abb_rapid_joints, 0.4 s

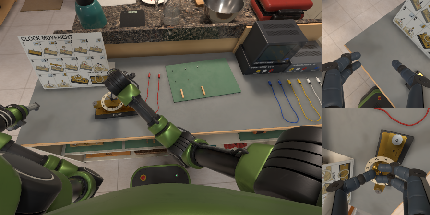R joints -45 21 96 -19 -68 -156, 537 175 143, 19 10 -98, -92 -34 -21, 0, tips 0 -9 129, 12 12 131, -12 5 129. L joints 59 3 132 49 -106 91, 388 536 214, 39 38 -84, 70 -71 0, 67, tips 0 43 145, 12 -41 147, -12 -41 147. Torso joints 617. Base. Camera 95 -2 802, 44 -3 -90, -7 -100 0
T_ROB_R: MoveAbsJ [-44.9,21.2,96.2,-19.2,-68.4,-156.0], vmax, fine, tool0;
T_ROB_R: g_MoveTo 0.4;
T_ROB_R: Set_thumb [0.0,-9.2,129.0];
T_ROB_R: Set_index [11.5,11.6,131.3];
T_ROB_R: Set_middle [-11.5,5.0,128.8];
T_ROB_L: MoveAbsJ [58.6,3.0,132.1,49.0,-106.0,90.8], vmax, fine, tool0;
T_ROB_L: g_MoveTo 66.8;
T_ROB_L: Set_thumb [0.0,42.6,145.1];
T_ROB_L: Set_index [11.5,-41.4,146.5];
T_ROB_L: Set_middle [-11.5,-41.1,146.7];
Set_torso [617.3];
Set_base [0.0,0.0,0.0];

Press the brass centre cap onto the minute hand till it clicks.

T_ROB_R: MoveAbsJ [-48.0,32.3,79.9,-11.8,-74.3,-161.8], vmax, fine, tool0;
T_ROB_R: g_MoveTo 0.0;
T_ROB_R: Set_thumb [0.0,-4.8,126.5];
T_ROB_R: Set_index [11.5,4.6,127.3];
T_ROB_R: Set_middle [-11.5,5.4,128.9];
T_ROB_L: MoveAbsJ [58.5,3.0,132.3,49.0,-106.1,90.9], vmax, fine, tool0;
T_ROB_L: g_MoveTo 66.5;
T_ROB_L: Set_thumb [0.0,42.4,145.1];
T_ROB_L: Set_index [11.5,-41.0,146.5];
T_ROB_L: Set_middle [-11.5,-41.3,146.5];
Set_base [0.0,-0.2,0.0];
